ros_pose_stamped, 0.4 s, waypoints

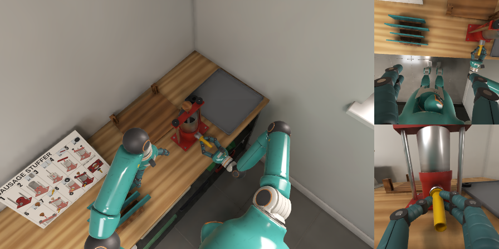R 477 -351 857, 100 -3 0, -3 -100 -1, 10, tips 0 -14 145, 12 13 146, -12 13 146. L 439 -30 1227, 0 0 -100, 0 -100 0, 126, tips 0 75 145, 12 -74 147, -12 -74 147. Base. Camera 121 50 2076, 36 -30 -88, -72 -69 -6
right_pose: {position: {x: 0.4767, y: -0.3511, z: 0.8569}, orientation: {x: 0.706, y: -0.012, z: 0.708, w: 0.008}}
right_gripper: {position: 0.0101}
right_thumb: {thumb_x: 0.0000, thumb_y: -0.0140, thumb_z: 0.1446}
right_index: {index_x: 0.0115, index_y: 0.0132, index_z: 0.1459}
right_middle: {middle_x: -0.0115, middle_y: 0.0132, middle_z: 0.1461}
left_pose: {position: {x: 0.4385, y: -0.0299, z: 1.2266}, orientation: {x: 1.000, y: 0.001, z: 0.000, w: 0.001}}
left_gripper: {position: 0.1261}
left_thumb: {thumb_x: 0.0000, thumb_y: 0.0751, thumb_z: 0.1454}
left_index: {index_x: 0.0115, index_y: -0.0741, index_z: 0.1465}
left_middle: {middle_x: -0.0115, middle_y: -0.0741, middle_z: 0.1465}
base: {forward: 0.0000, left: 0.0000, turn_left: 0.000}

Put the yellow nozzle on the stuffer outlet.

right_pose: {position: {x: 0.4858, y: -0.3511, z: 0.8564}, orientation: {x: 0.707, y: -0.013, z: 0.707, w: 0.008}}
right_gripper: {position: 0.0000}
right_thumb: {thumb_x: 0.0000, thumb_y: 0.0047, thumb_z: 0.1358}
right_index: {index_x: 0.0115, index_y: -0.0025, index_z: 0.1391}
right_middle: {middle_x: -0.0115, middle_y: -0.0026, middle_z: 0.1397}
left_pose: {position: {x: 0.4387, y: -0.0300, z: 1.2266}, orientation: {x: 1.000, y: 0.001, z: 0.000, w: 0.001}}
base: {forward: -0.0002, left: 0.0000, turn_left: 0.000}
